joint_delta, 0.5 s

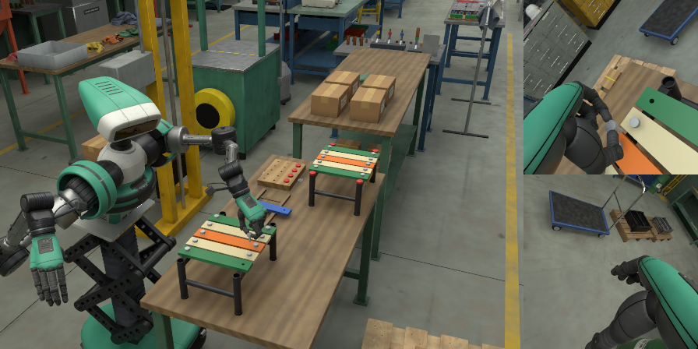R joints -31 62 91 120 64 -110 32, 287 -577 305, 0 1 -100, 70 -72 0, 96, tips 15 -12 123, 21 106 124, 4 106 125, -13 107 122, -28 104 102. L joints 107 10 -85 74 70 -70 44, 606 -95 220, 0 0 -100, -91 40 0, 5, tips 18 -32 107, 18 -60 108, 7 -45 63, -10 -43 56, -22 -42 51. Torso joints 200. Base. Camera 1175 -1304 1179, -35 80 -48, 92 39 -2

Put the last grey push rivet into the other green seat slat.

R501502503500502497500500 L489372493353513546426495t501496498i501507497m500501500r500500500l500500500 T499 B500500500
